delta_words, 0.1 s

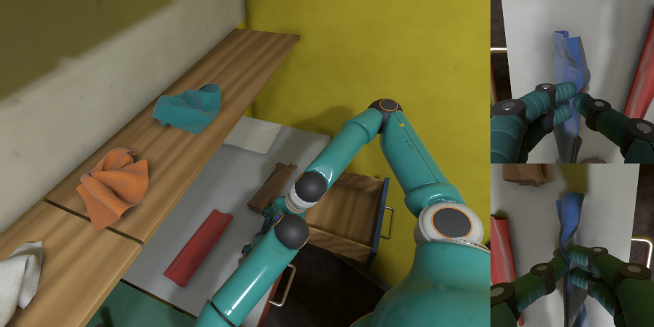R 30 749 475, -35 92 16, 84 39 -39, 0, tips 0 -12 145, 12 4 147, -12 3 146. L -28 747 359, -36 92 16, -84 -39 38, 0, tips 0 10 146, 12 -4 146, -12 -6 147. Base. Camera 1659, -5 71 70, 100 7 0

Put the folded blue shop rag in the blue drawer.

R right 1 up 5t500510496i500491496m500492496 L right 1 up 5t500489495i500507497m500508497 B500500500
